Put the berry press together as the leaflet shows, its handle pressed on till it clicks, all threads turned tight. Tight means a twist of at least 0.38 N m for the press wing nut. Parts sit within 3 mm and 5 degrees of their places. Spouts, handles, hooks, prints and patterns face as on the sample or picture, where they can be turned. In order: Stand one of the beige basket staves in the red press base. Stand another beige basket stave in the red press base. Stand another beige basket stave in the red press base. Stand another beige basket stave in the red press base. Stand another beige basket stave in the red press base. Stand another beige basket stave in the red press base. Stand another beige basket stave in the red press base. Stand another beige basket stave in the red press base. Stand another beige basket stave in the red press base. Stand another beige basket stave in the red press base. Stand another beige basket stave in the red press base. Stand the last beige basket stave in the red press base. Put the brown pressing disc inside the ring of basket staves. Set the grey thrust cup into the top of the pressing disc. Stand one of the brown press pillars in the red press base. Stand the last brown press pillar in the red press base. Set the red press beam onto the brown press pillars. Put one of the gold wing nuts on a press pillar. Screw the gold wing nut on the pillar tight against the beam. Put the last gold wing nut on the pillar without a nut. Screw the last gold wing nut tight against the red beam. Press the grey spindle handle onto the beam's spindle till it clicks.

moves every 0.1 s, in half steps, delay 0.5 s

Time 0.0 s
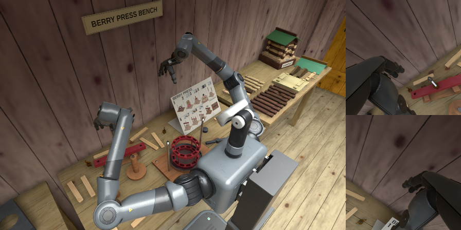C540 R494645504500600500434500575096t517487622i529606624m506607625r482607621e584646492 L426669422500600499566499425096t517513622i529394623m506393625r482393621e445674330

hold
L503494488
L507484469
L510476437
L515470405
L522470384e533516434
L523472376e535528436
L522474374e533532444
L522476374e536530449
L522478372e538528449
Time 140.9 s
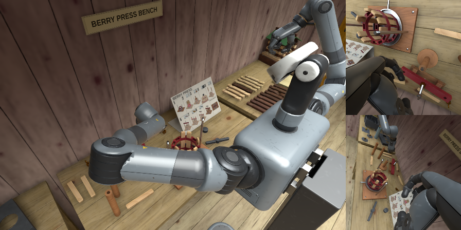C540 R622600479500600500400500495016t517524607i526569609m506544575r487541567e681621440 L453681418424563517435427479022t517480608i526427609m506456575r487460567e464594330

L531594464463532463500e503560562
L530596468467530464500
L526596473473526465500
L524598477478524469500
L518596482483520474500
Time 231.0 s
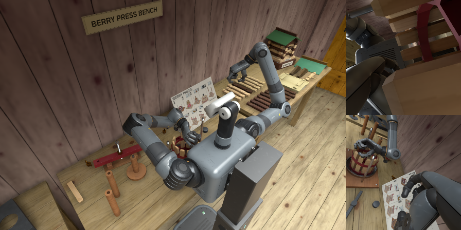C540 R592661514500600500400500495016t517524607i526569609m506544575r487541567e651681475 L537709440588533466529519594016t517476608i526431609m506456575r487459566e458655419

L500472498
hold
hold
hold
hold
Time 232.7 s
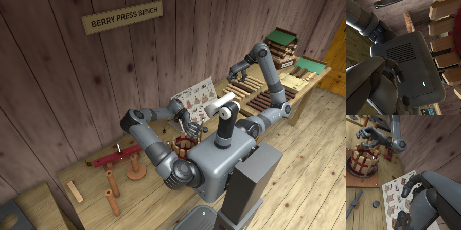C540 R593661513500600500400500495016t517524607i526569609m506544575r487541567e653681473 L538693439588533466529520594016t517476608i526431609m506456575r487459566e459646413

B475500500
hold
hold
hold
hold
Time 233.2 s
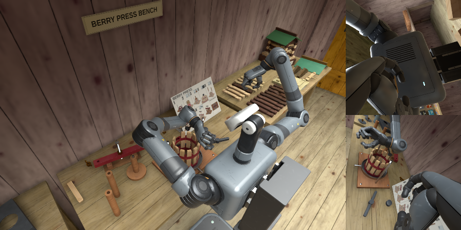C540 R611660492499600501400499495016t517524607i526569609m506544575r487541567e669681454 L556692419588533466529519594016t517476608i526431609m506456575r487459566e475646394

hold
hold
hold
hold
hold
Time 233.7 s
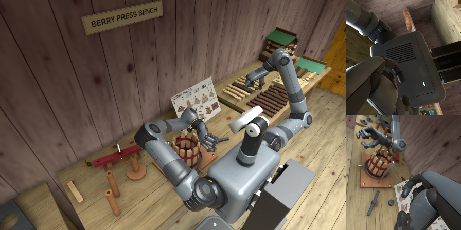C540 R611661492500600500400500495016t517524607i526569609m506544575r487541567e670681453 L556693419588533466529519594016t517476608i526431609m506456575r487459566e476646393

hold
L498476500502500500500t500504500i500496500
L491452504508500500500
L475432513518498502500
L458422521528496502500e491452457
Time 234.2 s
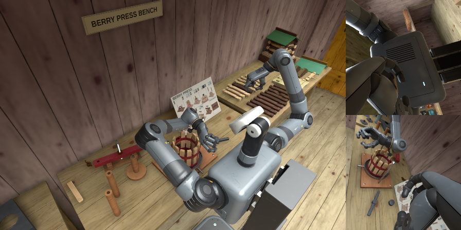C540 R611661492500600500400500495016t517524607i526569609m506544575r487541567e670681453 L556693419588533466529519594016t517476608i526431609m506456575r487459566e476646393

L440430532540494505500e490454451
L423444540545494508500e487466450
L406464547549492511500e484478453
L393482550550490515500e481484455
L385498546545490520500e480492459
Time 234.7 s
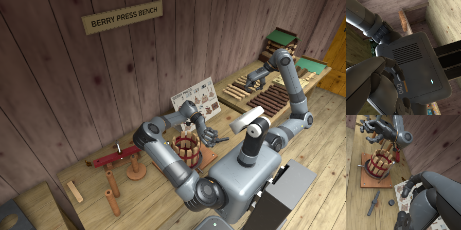C540 R612661492500600500400500495016t517524607i526569609m506544575r487541567e670681453 L551679422588538472527507596021t517480608i526427609m506456575r487459566e475639386

L385510540540490523500e483496464
L384522534536492524500e483500466
L383530527531492525500e483502466
L383536519525492526500e485504466
L381540510523492526500e485506466
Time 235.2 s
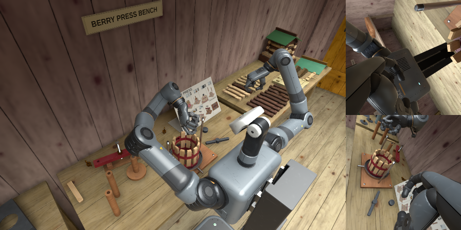C540 R611661492500600500400500495016t517524607i526569609m506544575r487541567e670681453 L525672435584555500521467592022t517480608i526427609m506456575r487459566e470633373

L381542502519492527500e485506466
L384544497516492528500e485506468
L385546491512494527500e487508468
L387548483510494527500e488508471
L388550477508494528500
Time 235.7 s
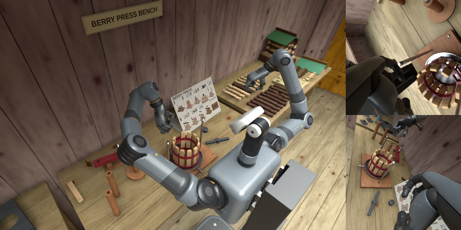C540 R612661492500600500400500495016t517524607i526569609m506544575r487541567e670681453 L492680442569569523525448582022t517480608i526427609m506456575r487459566e466634364

L390550471506494528500
L391550466504496528500
L394550462502496527500
L397550457500496527500
L398552451498496526500e493508476
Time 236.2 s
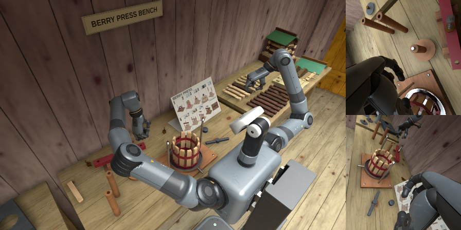C540 R612661492500600500400500495016t517524607i526569609m506544575r487541567e670681453 L460693439549580535533446577022t517480608i526427609m506456575r487459566e462637355

L401552445496496526500e495506476
L404550442494496525500
L408550436492496525500
L408552435492496525500
L413552431492498525500
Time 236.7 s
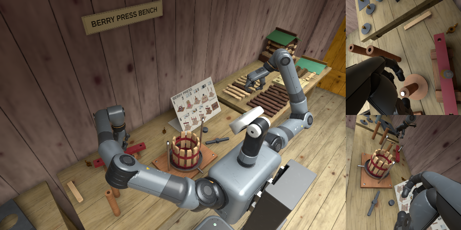C540 R611661492500600500400500495016t517524607i526569609m506544575r487541567e670681453 L430707428527588538543454577022t517480608i526427609m506456575r487459566e459640347

L414554426491498523500
L418554425489498522500
L423556423487496522500e491528486
L429560423485496521500e489538485
L434564426485498519500
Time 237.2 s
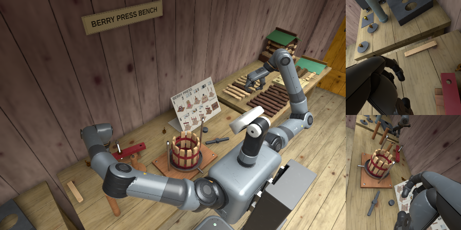C540 R611661492500600500400500495016t517524607i526569609m506544575r487541567e670681453 L404721411505594533550469581022t517480608i526427609m506456575r487459566e457645341

L448562439490498516500
L465556455493498511500
L481546473494500507500
L490534488
L497520495
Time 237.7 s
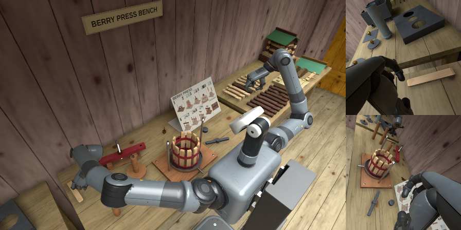C540 R611661491500600500400500495016t517524607i526569609m506544575r487541567e670681453 L382737390487597521552489584022t517480608i526427609m506456575r487459566e454653338

hold
hold
hold
hold
L500524502500498502500
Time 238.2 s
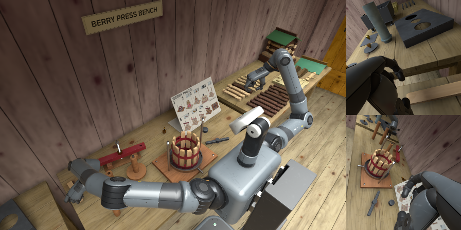C540 R611661492500600500400500495016t517524607i526569609m506544575r487541567e670681453 L377748382481597517553495585022t517480608i526427609m506456575r487459566e453658339

L500548502
L500552502
L498542502
L500534502
L500526500
L502516500
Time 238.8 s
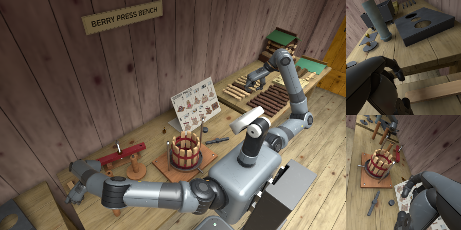C540 R612661491500600500400500495016t517524607i526569609m506544575r487541567e670681453 L377753383480597517552496585022t517480608i526427609m506456575r487459566e452660341

L500504500
hold
Lt500497500i500503500
Lt500495500i500505500
Li500505500
